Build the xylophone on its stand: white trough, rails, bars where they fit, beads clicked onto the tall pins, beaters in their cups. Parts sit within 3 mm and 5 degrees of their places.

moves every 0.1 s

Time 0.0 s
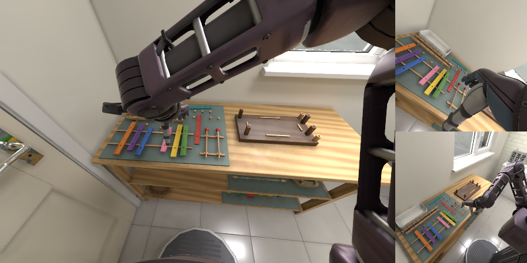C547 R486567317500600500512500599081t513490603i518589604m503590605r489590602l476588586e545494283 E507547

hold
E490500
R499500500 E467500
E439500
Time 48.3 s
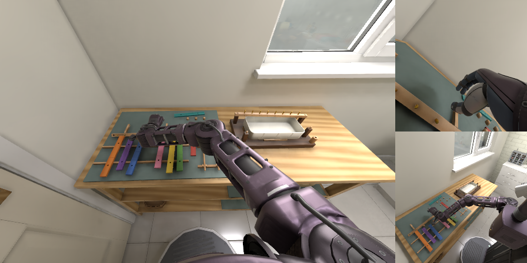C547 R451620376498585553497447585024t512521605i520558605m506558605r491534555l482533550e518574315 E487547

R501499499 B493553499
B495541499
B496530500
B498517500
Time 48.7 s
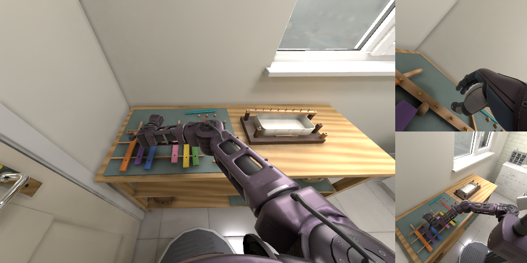C547 R451620376498585553497447585024t512521605i520558605m506558605r491534555l482533550e516574315 E487547

hold
hold
hold
hold
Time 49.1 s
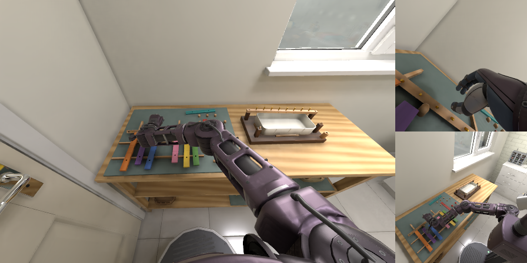C547 R450620376498585553497447585024t512521605i520558605m506558605r491534555l482533550e514574314 E487547

hold
hold
hold
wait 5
R500506494503500500500
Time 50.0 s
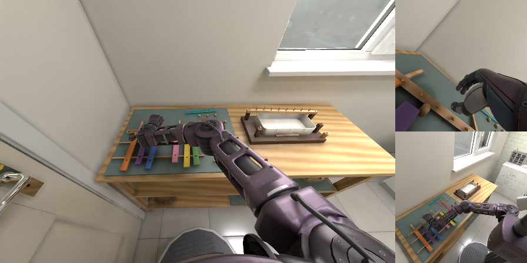C547 R450620376498585553497447585024t512521605i520558605m506558605r491534555l482533550e514574314 E487547

R500512489505500500500e502519494
R500518489506499500500e501525492
R500519495505500500500e499526489
R500517502e496519490
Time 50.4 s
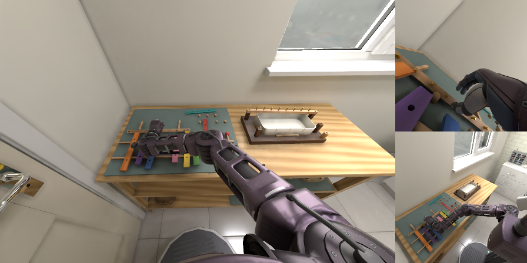C547 R450627373498581558497441581024t512521605i520558605m506558605r491534555l482533550e515581311 E487547

R499512505e495513491
R500505507501500500500e496507495
R500502506e497505496
hold
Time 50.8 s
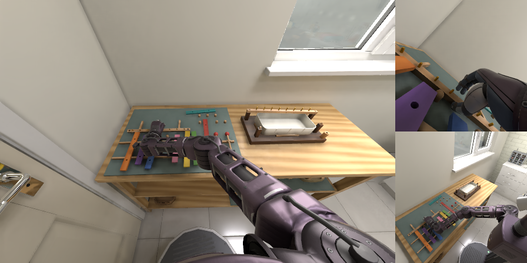C547 R450629376498581559497441581024t512521605i520558605m506558605r491534555l482533550e513585309 E487547

R500501501
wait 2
Rt501499500
R500496500
R500490500e505501501
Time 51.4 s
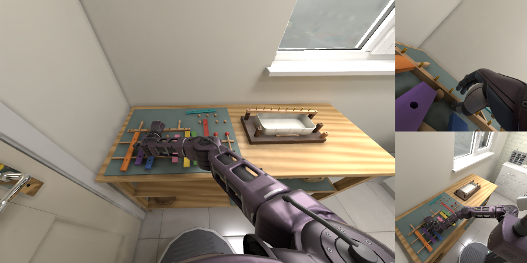C547 R450629376498581559497441581024t513521604i520558605m506558605r491534555l482533550e513586309 E487547

R499482500e507499503
R500477499
R500476499
R500482499
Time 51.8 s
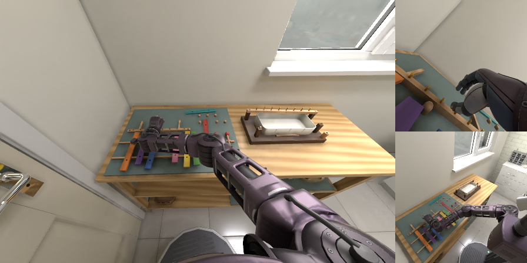C547 R450621376498581559497441581025t513521604i520558605m506558605r491534555l482533550e516584311 E487547

R500490499
hold
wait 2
R499499499
hold
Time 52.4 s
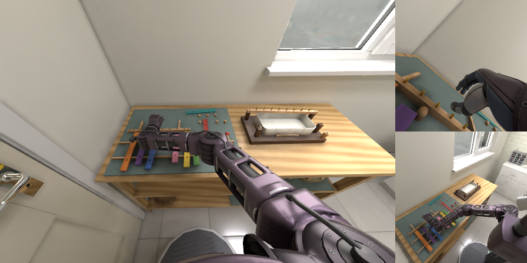C547 R450619376498581559497441581025t513521604i520558605m506558605r491534555l482533550e516583311 E487547

hold
hold
R500499497498500500500
R500499494495500500500
R500498489489500500500
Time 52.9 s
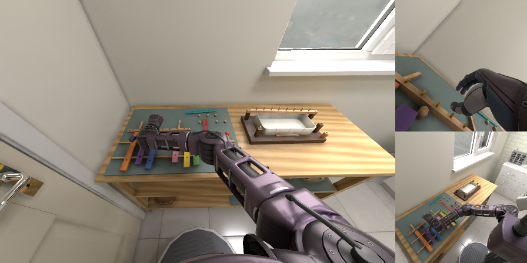C547 R450619376498582557497443582025t513521604i520558605m506558605r491534555l482533550e517583312 E487547

R499498484485500500500
R499497481482500499500
R499498480481500499500e502491504
R499498480480500499500e502487505
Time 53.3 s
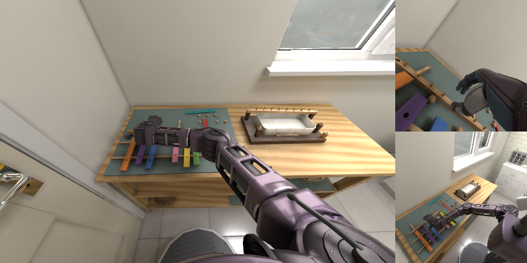C547 R450619368498593537496463593025t513521604i520558605m506558605r491534555l482533550e518581313 E487547

R499499480480500500500e500477509
R499500481481500500500e501477508
R500500484483500499500e499479506
R500501486486500499500e498488503
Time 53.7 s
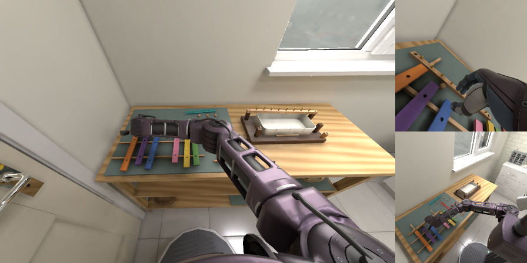C547 R450620361499599513496487599025t513521604i520558605m506558605r491534555l482533550e518573316 E487547

R500502489489500499500e498492502
R500503492492500500500e498494502
R499503495495500500500e498494501
R499502497
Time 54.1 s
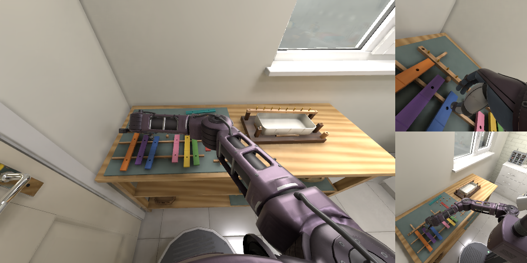C547 R450621357499600501496499600025t513521604i520558605m506558605r491534555l482533550e518570316 E487547

R500501498
hold
hold
hold
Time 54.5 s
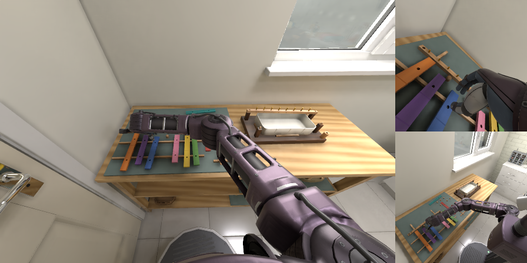C547 R450621357499600500496500600025t513521604i520558605m506558605r491534555l482533550e518570316 E487547

R499499499 B504499500
B516496500
B531492500
B542490500
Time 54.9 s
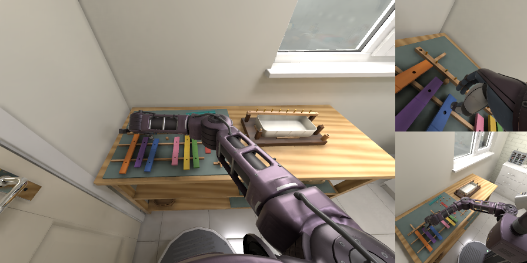C547 R450620358499600501496499600025t513521604i520558605m506558605r491534555l482533550e518570318 E487547

B543490500
B533492500
B517496500
hold
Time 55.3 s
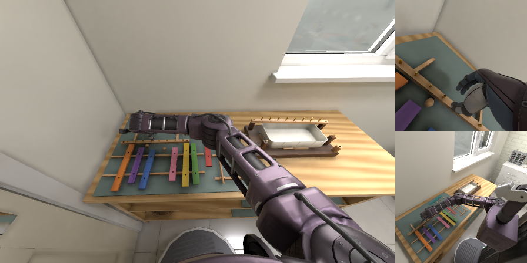C548 R450622356499600500496500600025t513521604i520558605m506558605r491534555l482533550e518570314 E487547

hold
hold
hold
hold
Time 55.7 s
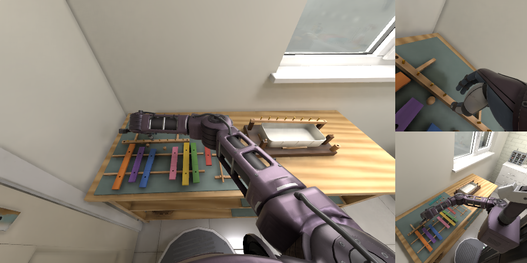C547 R450621357499600500496500600025t513521604i520558605m506558605r491534555l482533550e518570317 E487547

hold
hold
hold
hold
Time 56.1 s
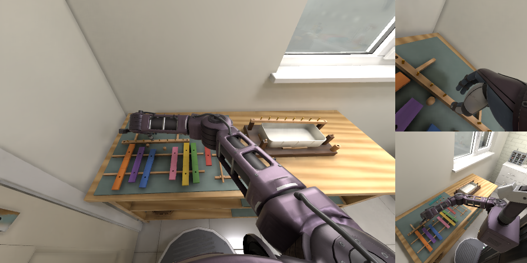C547 R450621357499600500496500600025t513521604i520558605m506558605r491534555l482533550e518570316 E487547

hold
hold
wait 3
R500506499e499500500
R500514499e497502499
